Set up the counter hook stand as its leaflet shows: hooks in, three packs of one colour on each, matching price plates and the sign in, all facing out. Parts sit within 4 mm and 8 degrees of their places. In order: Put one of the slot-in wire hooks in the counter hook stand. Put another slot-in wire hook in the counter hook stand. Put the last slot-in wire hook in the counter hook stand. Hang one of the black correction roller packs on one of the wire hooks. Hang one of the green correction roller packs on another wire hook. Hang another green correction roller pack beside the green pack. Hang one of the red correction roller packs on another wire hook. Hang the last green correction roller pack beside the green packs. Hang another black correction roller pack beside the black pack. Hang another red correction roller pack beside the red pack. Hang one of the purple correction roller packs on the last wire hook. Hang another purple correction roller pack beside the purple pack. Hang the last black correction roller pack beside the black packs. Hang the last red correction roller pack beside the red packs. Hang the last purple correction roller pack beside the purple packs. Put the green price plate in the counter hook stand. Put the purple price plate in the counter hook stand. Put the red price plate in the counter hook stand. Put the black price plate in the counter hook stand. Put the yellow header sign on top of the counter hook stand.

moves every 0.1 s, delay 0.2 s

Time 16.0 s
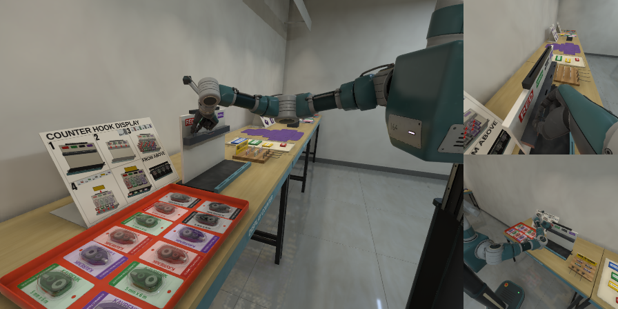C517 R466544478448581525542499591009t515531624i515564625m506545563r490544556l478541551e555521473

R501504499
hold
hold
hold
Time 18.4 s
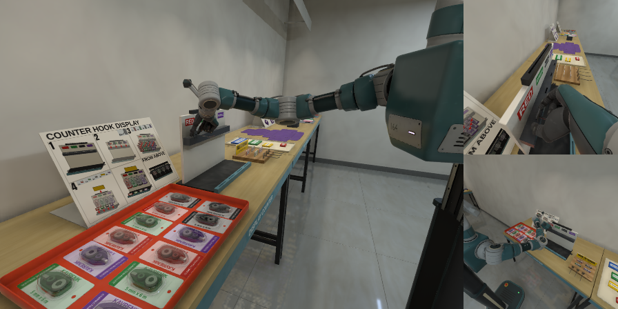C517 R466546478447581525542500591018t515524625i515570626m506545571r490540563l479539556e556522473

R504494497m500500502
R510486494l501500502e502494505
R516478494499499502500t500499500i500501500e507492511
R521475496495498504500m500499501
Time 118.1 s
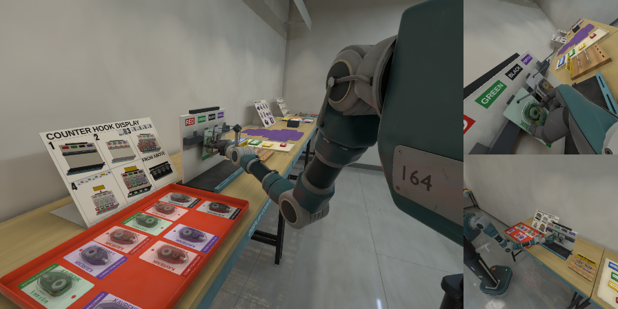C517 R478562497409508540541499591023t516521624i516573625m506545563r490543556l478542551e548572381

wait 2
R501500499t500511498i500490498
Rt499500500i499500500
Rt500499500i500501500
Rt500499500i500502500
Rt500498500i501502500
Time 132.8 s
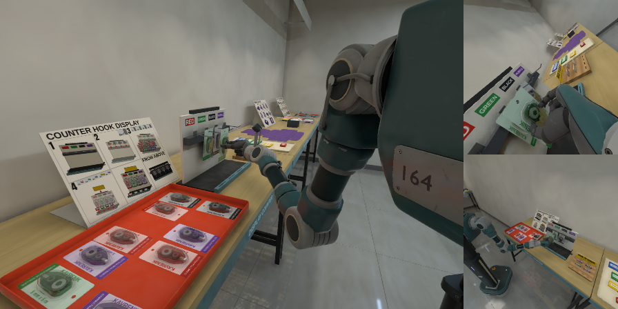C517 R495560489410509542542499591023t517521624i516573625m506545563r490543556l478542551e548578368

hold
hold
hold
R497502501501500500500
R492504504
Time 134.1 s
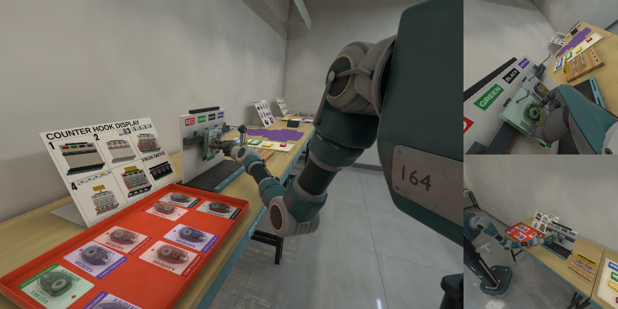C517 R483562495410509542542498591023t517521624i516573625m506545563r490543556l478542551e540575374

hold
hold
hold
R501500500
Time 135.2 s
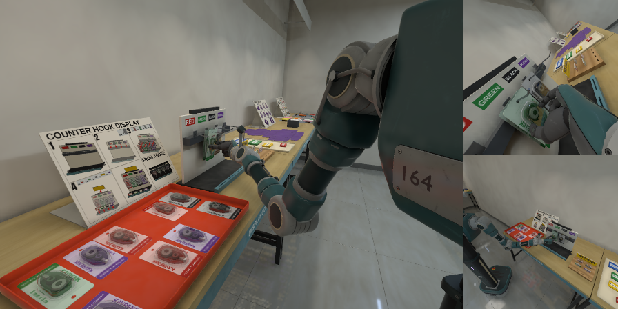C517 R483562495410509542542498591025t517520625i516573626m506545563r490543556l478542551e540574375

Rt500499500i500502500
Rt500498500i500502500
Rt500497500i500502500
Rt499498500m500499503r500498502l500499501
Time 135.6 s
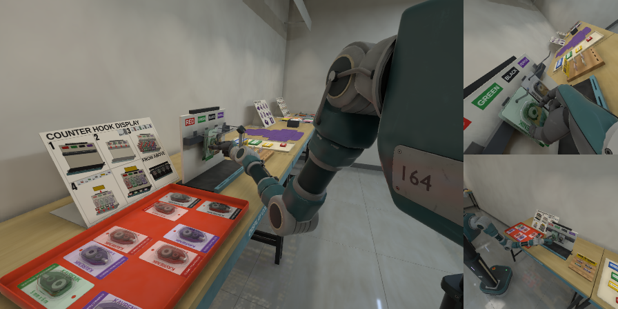C517 R482563495410509542542498591028t517518625i516576626m506545563r490543556l478542551e540574375

Rm500499506r500499504l501497503
Ri499500500r500498507l501498505
Rt499500500m500500506l500499503
Ri499500500m500500506r500500504l500500502
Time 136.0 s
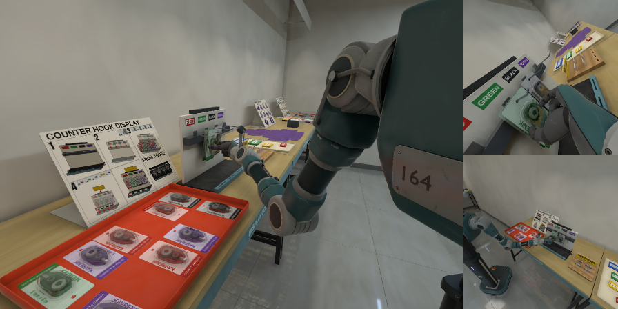C517 R482563495410509542542498591030t516516625i516577626m506544568r490541560l479539554e540574375

Rr500500502l500500502
Rm500500503r500500502
hold
R506499496r500500502l501500502
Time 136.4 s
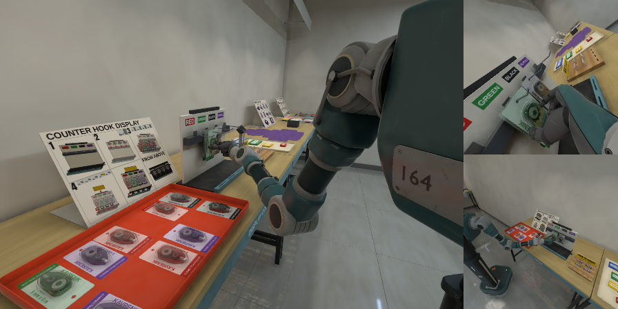C517 R482563495410509542542498591030t516516625i515577626m506543574r490541565l478539557e540574375

R516500491r500499501
R528501485t499498500i500502500
R539501479l500500501
R539501474501497496500
R532502471501493490500
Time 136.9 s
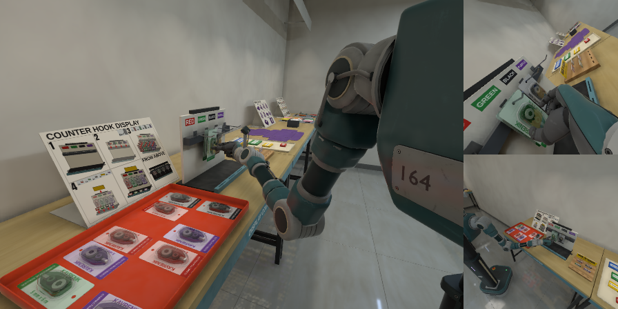C517 R490563491410509542542498591031t515515625i515578626m506543574r490540566l479539559e548577369

R517502469501489483500
R503502467502485476500
R491503466503481472500
R484503464504477471500
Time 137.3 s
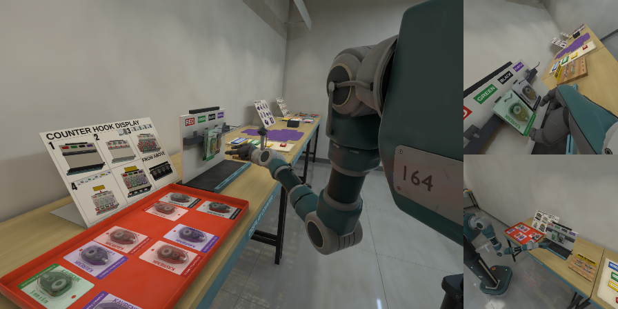C517 R501565480409524533531491594032t515514625i515579626m506543574r490540566l479539560e568578365

R479504463506473473500
R476506463508470476500
R474508464509467481500
R471508465509464485500e531457542
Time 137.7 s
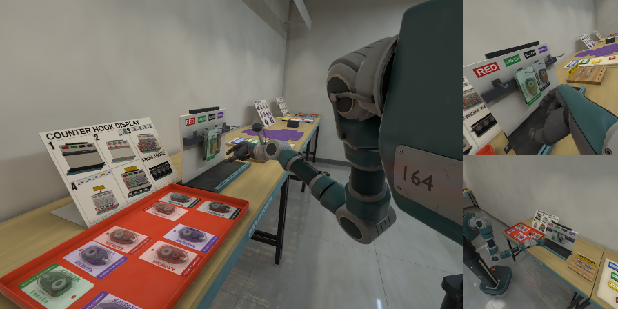C517 R496568464418557507493477597032t515514625i515579626m506543574r490540566l479539560e588567374

R470508466510463488500e514461542
R469508467510463489500e497471539
R469508468511463490500
R468507469512463491500
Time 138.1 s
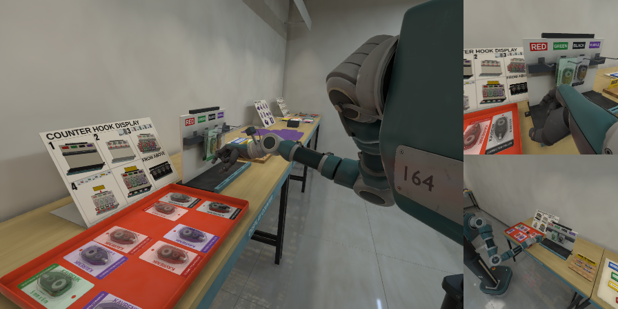C517 R487573448435573480444471577032t515514625i515579626m506543574r490540566l479539560e596552390

R467507471514463492500
R468507473515463493500
R469506475516463494500
R470505477518464496500
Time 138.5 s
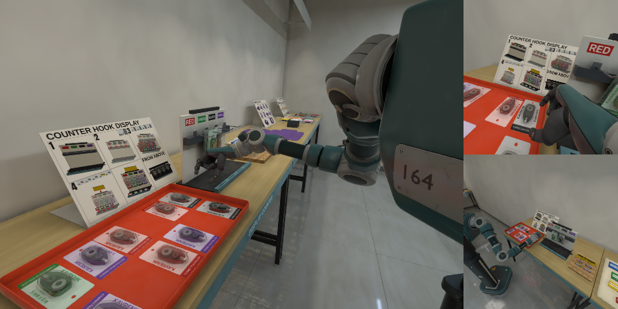C517 R475577435459585467410470533032t515514625i515579626m506543574r490540566l479539560e584548402

R472505480519464497500
R473505482520464499500
R474504484521465500500
R475504484521465500500
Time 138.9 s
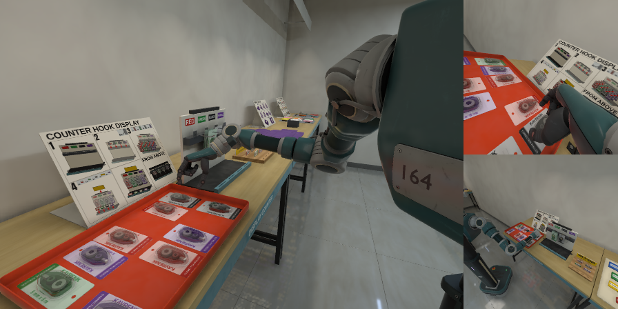C517 R465581427480595474406474476032t515514625i515579626m506543574r490540566l479539560e567543411

R477504485520466500500e460479516
R477504486519468501500e462479513
R481505488516472501500
R485507490513478501500
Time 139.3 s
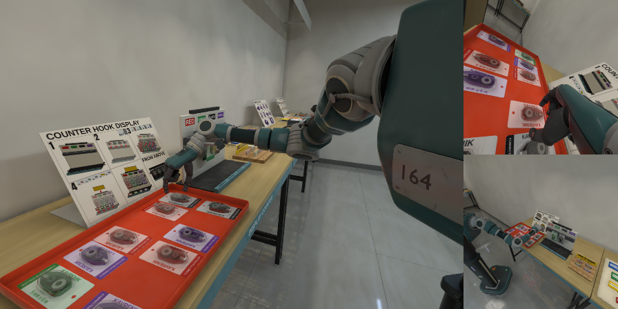C517 R455583421487599495431487429032t515514625i515579626m506543574r490540566l479539560e551535417

R490511493509485501500
R495514495505492501500
R499513497502497500500
hold
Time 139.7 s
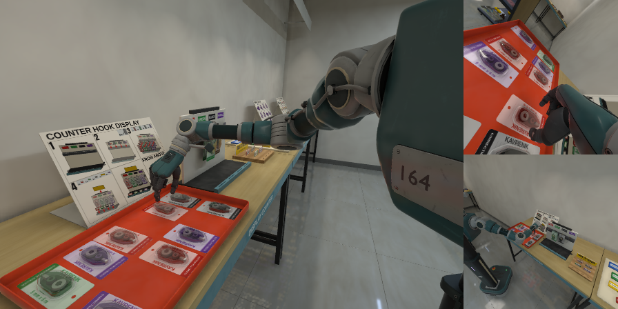C517 R449587418485599507454499411032t515514625i515579626m506543574r490540566l479539560e542533418

R501501499
hold
hold
hold
R502506499
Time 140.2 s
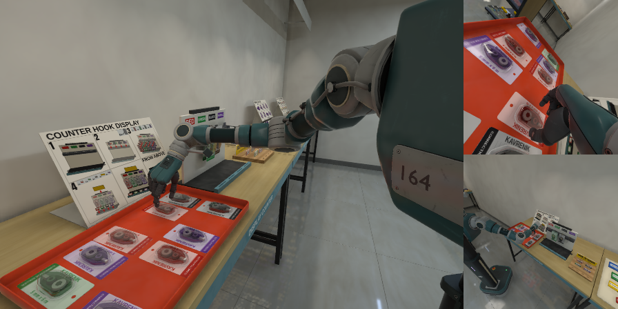C517 R448590418485599508455500411032t515514625i515579626m506543574r490540566l479539560e542534417

R502513499
R502517499
R501514499
R501509499
R501502499500500501500
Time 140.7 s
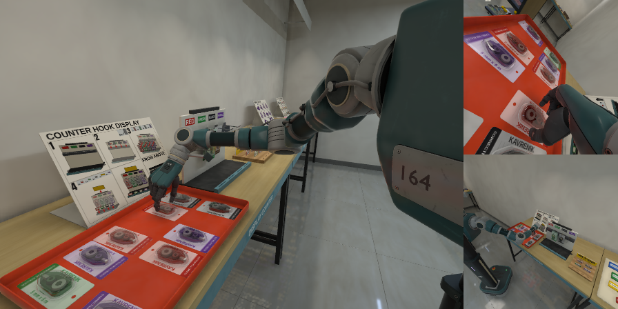C517 R449595418485599508455500411032t515514625i515579626m506543574r490540566l479539560e541536416

hold
hold
Rt501500500
Rt501506500i500495500
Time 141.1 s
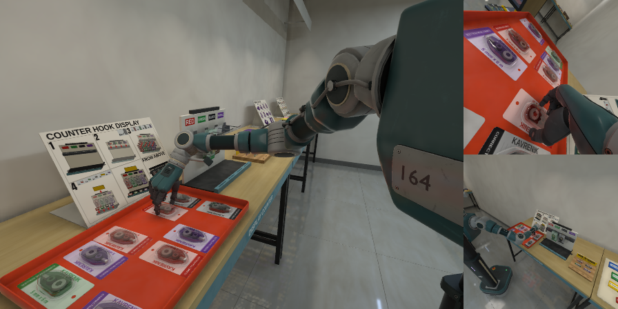C517 R449597418484598508455500411033t514514625i515579626m506543574r490540566l479539560e541537415

hold
Ri500499500
Rt500505500i500502500
Rt500505500
Rt500505500
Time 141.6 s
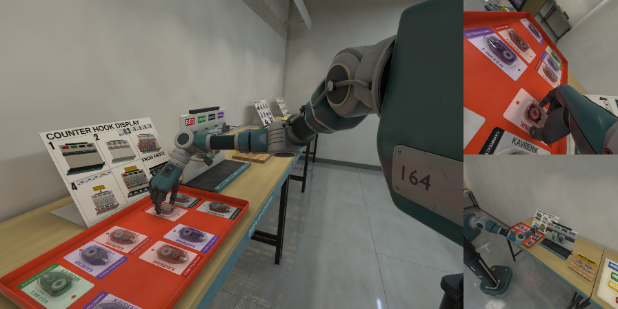C517 R449597418484598508455500411027t515518625i515576626m506543574r490540566l479539560e541537415

Rt501506500
Rt501502500i500498500
Rt501508498i501490499m500500499r500500499l500500499
Rt502515496i502482497m500500497r500500497l501500497
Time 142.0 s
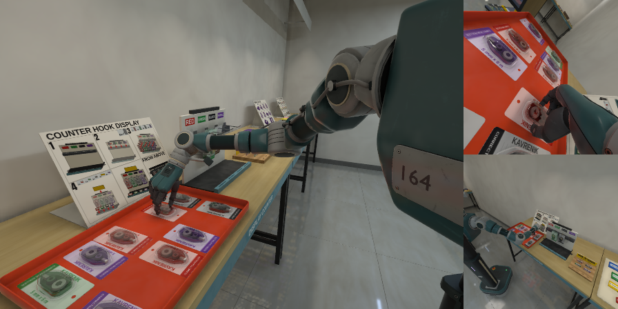C517 R449596418484598508455500411024t514522625i515579626m506543574r490540566l479539560e541537415

Rt502520494i502478495
Rm500500497r500500497l501501497
Rt502520495m500500497r500500497l501500497
Rt501514497i502485497m500500497l500500498
Rt501509499i502490499m500500497r500500497l500500498
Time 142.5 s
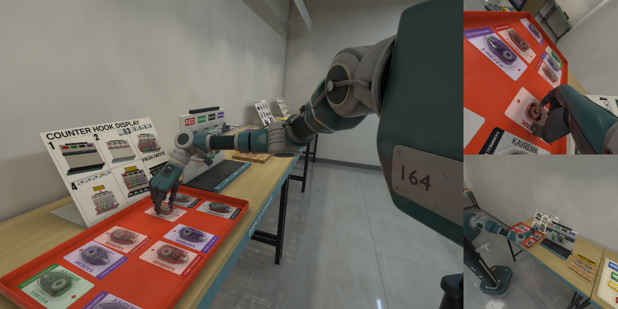C517 R449597418484598508455500411021t515524624i515576625m506544571r490540563l479539556e541537415

Rm500500497l500500498
Rm500500497r500501497l500501498
R501495499m500500497l500501498
R501486499
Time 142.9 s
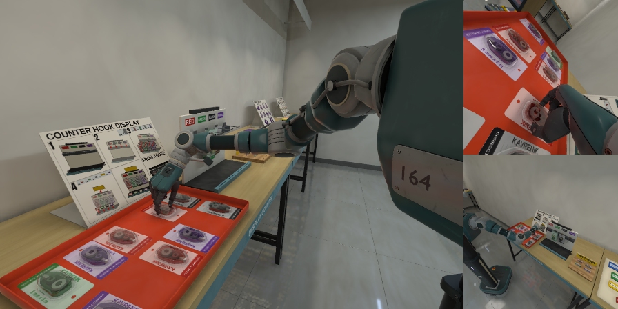C517 R449597418484598508455500411022t515523625i515576626m506544567r490540559l479539553e541537415

R503475500499502500500m500501498r499501499l500501499
R507469503498506500500
R512471506495513499500
R517476511491520499500t501510498m500501499r500501499l500501499e524496503
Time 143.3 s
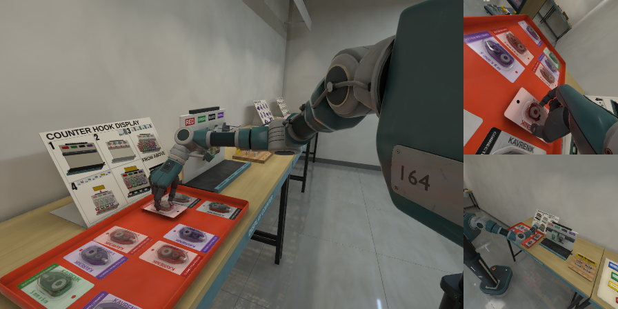C517 R449590418485599507453499412023t515523625i516576626m506544564r490541557l478541552e544534417

R523480515488527499500
R527481519485532499500t501511497r500502499
R530481521483535500500
R530481522482535502500t501513497i501487498
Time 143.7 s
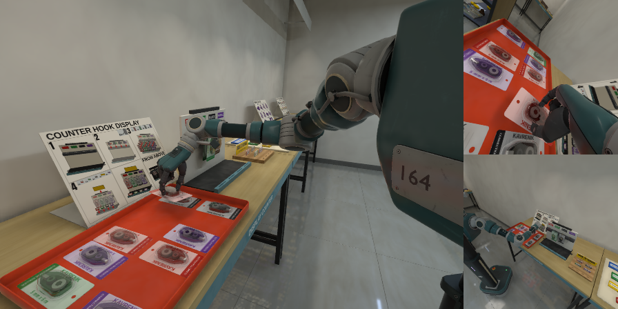C517 R455582423487599500433491427023t515523625i516576626m506545563r490542556l478542551e553533418

R531482521482534504500t501515497i501485497
R530483521481533507500t501517496i501483496e538518479
R530484520481533510500t502519496i502481496
R529486519481532512500t502521495i502480496
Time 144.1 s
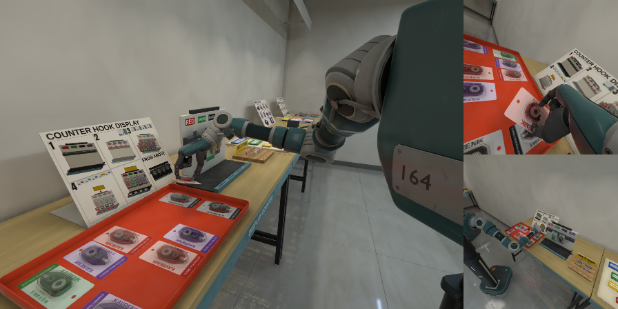C517 R468573432479596480406475478023t515523624i515576625m506545563r490543556l478542551e573542410

R528488518481532515500t502519495i502482496
R527490517481531517500t502521494i502480495
R526491516481530519500
R524492516481530519500t502517496i502483497e513524460
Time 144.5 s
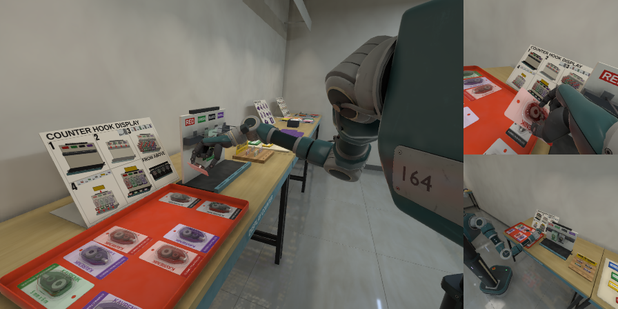C517 R478567441451582471414459530022t515523624i515576625m506545563r490543556l478542551e587553396

R521493516481530520500t502519495i502480496e509522461
R520494516482530520500t502520495
R518495516483530520500t502518495i502481496
R515496516483530520500t502520495i502479496
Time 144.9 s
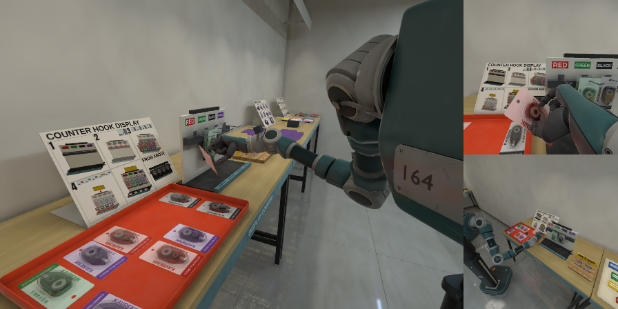C517 R486562449421557479449455573022t515524624i515576625m506545563r490543556l478542551e592562380

R512497515483529520500e477527464
R510498514483528520500e447539456
R508499514484528520500i502479495e420542452
R505501513485527519500e405532455
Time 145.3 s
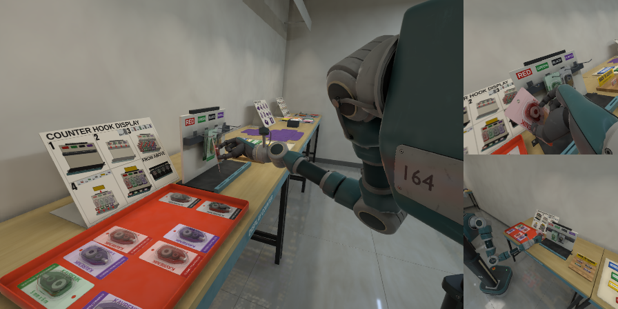C517 R492559457405530505495469595022t515524624i515576626m506545563r490543556l478542551e584573364

R502502512486523516500e406517466
R497501512489518513500
R493501511492512509500
R489501510496507504500
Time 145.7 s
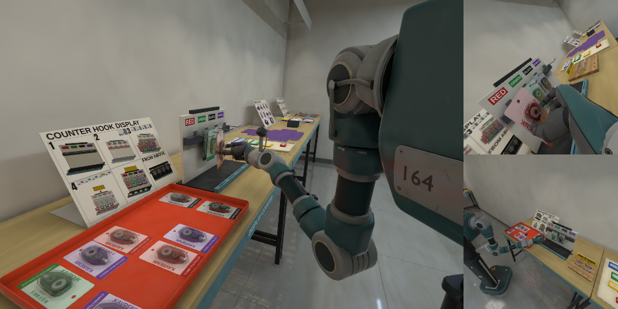C517 R493558464406510534533493594022t515523624i515575625m506545563r490543556l478542551e549582348

R490499506498503501500t501518496i502483497
R494499503t500511497i501489498
Rt500509498i501491499
hold
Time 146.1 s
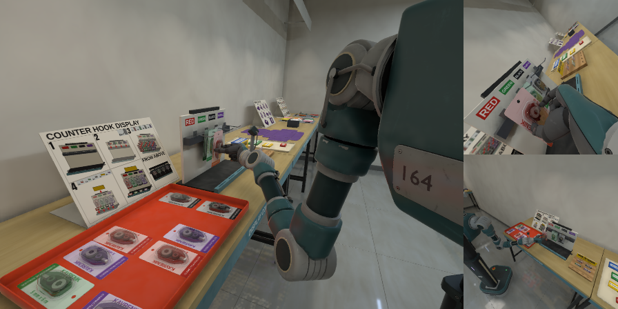C517 R489558467409507541541500591022t515523624i515576625m506545563r490543556l478542551e537581347

Rt501510498
hold
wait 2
R497500498501501501500
R494501498
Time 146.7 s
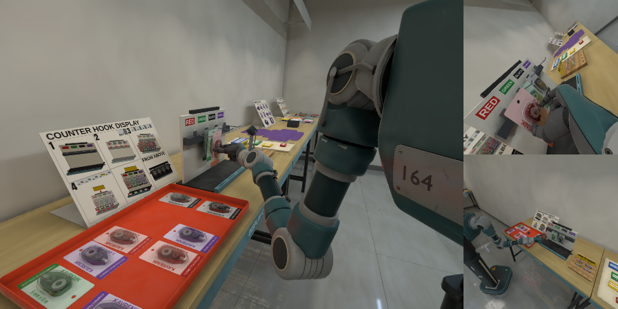C517 R489558468409508541542500591023t514523624i515576626m506545563r490543556l478542551e537581348

R493503499
R494502500
R495502501
R496501501
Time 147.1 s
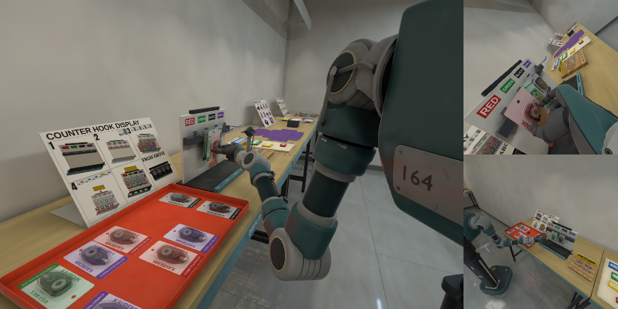C517 R487559468410507542542500591023t514523624i515576626m506545563r490543556l478542551e535580347

R498501501
hold
hold
hold
